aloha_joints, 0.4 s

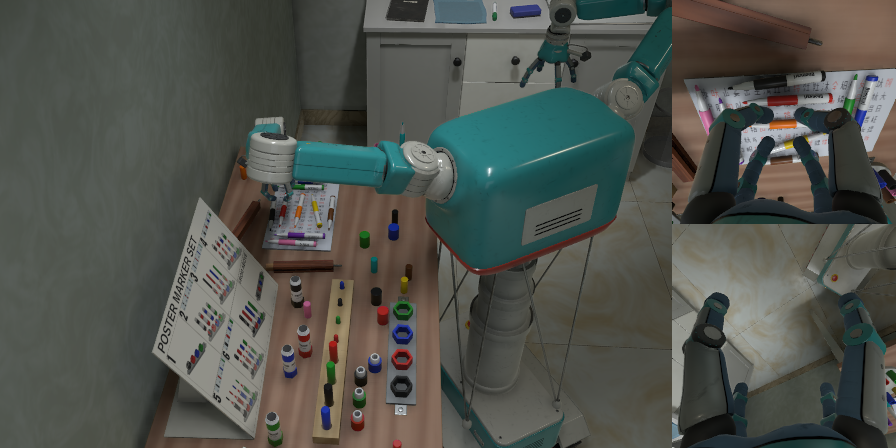R joints 137 91 -121 129 116 -78 -19, 341 -320 225, 0 0 -100, 31 95 0, 126, tips 0 -73 123, 72 0 123, 0 72 123, -72 0 123. L joints 108 101 -123 112 -78 59 36, 390 478 88, 8 -6 -99, 97 24 7, 33, tips 0 24 123, 23 0 123, 0 -23 123, -23 0 123. Torso joints 349. Base. Camera -950 879 1259, 68 -28 -68, -41 -91 -4
[1.891, 1.767, -2.149, 1.954, -1.357, 1.030, 0.636, 0.26, 0.000, 0.024, 0.123, 0.023, 0.000, 0.123, 0.000, -0.023, 0.123, -0.023, 0.000, 0.123, 2.397, 1.584, -2.115, 2.256, 2.024, -1.353, -0.335, 1.00, 0.000, -0.073, 0.123, 0.072, 0.000, 0.123, 0.000, 0.072, 0.123, -0.072, 0.000, 0.123, 0.349, 0.000, 0.000, 0.000]

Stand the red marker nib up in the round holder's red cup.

[1.887, 1.754, -2.151, 1.951, -1.372, 1.039, 0.666, 0.27, 0.000, 0.023, 0.123, 0.023, 0.000, 0.123, 0.000, -0.023, 0.123, -0.023, 0.000, 0.123, 2.397, 1.584, -2.115, 2.256, 2.024, -1.353, -0.335, 1.00, 0.000, -0.073, 0.123, 0.072, 0.000, 0.123, 0.000, 0.072, 0.123, -0.072, 0.000, 0.123, 0.349, 0.000, 0.000, 0.000]
